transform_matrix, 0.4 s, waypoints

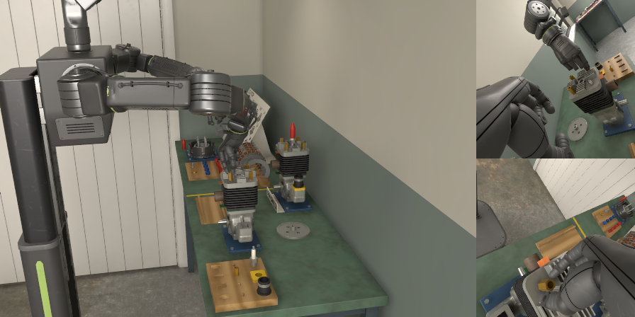R 450 -27 243, 8 -24 -97, -34 91 -25, 11, tips 13 23 104, 13 56 106, 5 37 62, -8 34 56, -18 33 50. L 447 228 314, 12 -29 -95, -35 88 -31, 18, tips 14 -18 90, 14 -60 91, 5 -36 62, -8 -34 55, -18 -32 50. Base. Camera 230 -1392 776, 17 93 -34, 98 -18 -2
right matrix: -0.936 -0.343 0.079 0.450 -0.352 0.905 -0.239 -0.027 0.010 -0.252 -0.968 0.243; gripper: 0.011; thumb: 0.013 0.023 0.104; index: 0.013 0.056 0.106; middle: 0.005 0.037 0.062; ring: -0.008 0.034 0.056; little: -0.018 0.033 0.050
left matrix: -0.929 -0.352 0.118 0.447 -0.371 0.883 -0.286 0.228 -0.004 -0.309 -0.951 0.314; gripper: 0.018; thumb: 0.014 -0.018 0.090; index: 0.014 -0.060 0.091; middle: 0.005 -0.036 0.062; ring: -0.008 -0.034 0.055; little: -0.018 -0.032 0.050
base: 0.000 0.000 0.000

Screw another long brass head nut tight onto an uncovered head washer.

right matrix: -0.671 -0.721 0.173 0.449 -0.742 0.650 -0.167 -0.026 0.008 -0.240 -0.971 0.236; gripper: 0.000; thumb: 0.013 0.027 0.105; index: 0.013 0.047 0.106; middle: 0.005 0.037 0.061; little: -0.018 0.033 0.049
left matrix: -0.929 -0.352 0.118 0.447 -0.371 0.884 -0.286 0.228 -0.003 -0.309 -0.951 0.313; middle: 0.005 -0.037 0.062; little: -0.017 -0.033 0.050
